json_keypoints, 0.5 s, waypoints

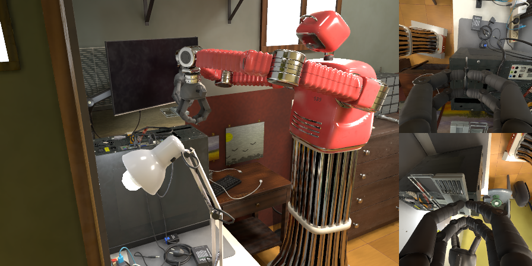R 601 -133 471, 18 57 -80, -98 2 -21, 0, tips 19 -9 145, 18 7 144, -18 5 145, -18 -4 146. L 602 46 443, 1 0 -100, 98 19 1, 3, tips 19 10 131, 18 -9 131, -18 -9 131, -18 10 131. Camera 841 1113 758, -22 -92 -31, -97 24 -3
{"right": {"points": [579.8, -202.3, 566.4, 611.1, -133.5, 472.7, 591.5, -133.2, 468.5], "thumb": [18.7, -8.7, 145.3], "index": [18.4, 7.4, 143.9], "middle": [-18.4, 5.4, 145.1], "ring": [-18.4, -4.0, 145.7]}, "left": {"points": [601.8, 46.1, 562.6, 613.5, 48.1, 442.7, 591.4, 43.8, 442.6], "thumb": [18.7, 10.0, 130.6], "index": [18.4, -8.6, 130.8], "middle": [-18.4, -8.9, 130.9], "ring": [-18.4, 9.8, 131.1]}}

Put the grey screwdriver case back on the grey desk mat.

{"right": {"points": [557.8, -239.0, 569.8, 610.3, -184.6, 476.1, 591.5, -177.6, 471.9], "thumb": [18.7, 14.3, 131.3], "index": [18.4, -21.5, 124.9], "middle": [-18.4, -27.3, 121.5], "ring": [-18.4, 30.8, 120.8]}, "left": {"points": [606.1, 26.8, 551.4, 616.5, 28.5, 431.5, 596.7, 24.8, 431.4], "thumb": [18.7, 7.9, 129.5], "index": [18.4, -1.6, 126.8], "middle": [-18.4, -3.1, 127.9], "ring": [-18.4, 2.3, 126.6]}}
